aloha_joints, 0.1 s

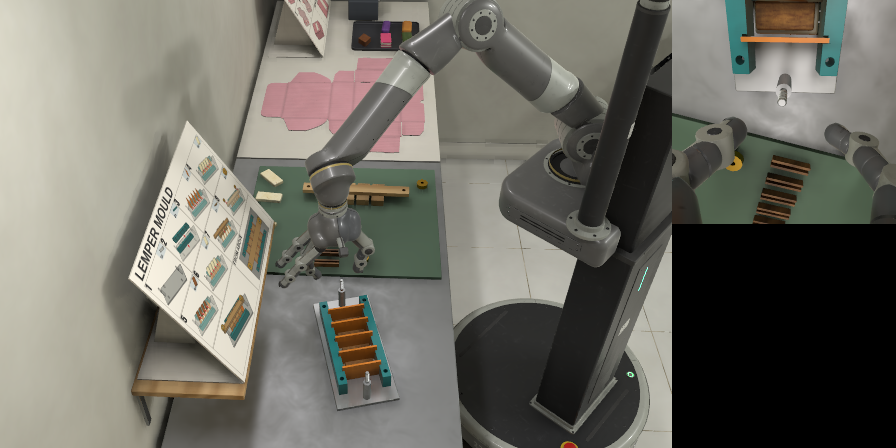R joints -43 42 28 94 -39 61 9, 324 515 102, -2 -3 -100, 60 80 -4, 70, tips 0 -46 177, 30 123 158, 0 48 179, -30 124 158. Torso joints 710. Base. Camera -472 1307 1269, 52 -52 -68, -72 -70 -2
[-0.747, 0.728, 0.481, 1.636, -0.678, 1.070, 0.156, 0.46, 0.000, -0.046, 0.177, 0.030, 0.123, 0.158, 0.000, 0.048, 0.179, -0.030, 0.124, 0.158, 0.710, 0.000, 0.000, 0.000]

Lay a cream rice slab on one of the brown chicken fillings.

[-0.652, 0.721, 0.462, 1.637, -0.662, 1.058, 0.095, 0.52, 0.000, -0.053, 0.175, 0.030, 0.124, 0.157, 0.000, 0.050, 0.178, -0.030, 0.125, 0.156, 0.710, 0.000, 0.000, 0.000]
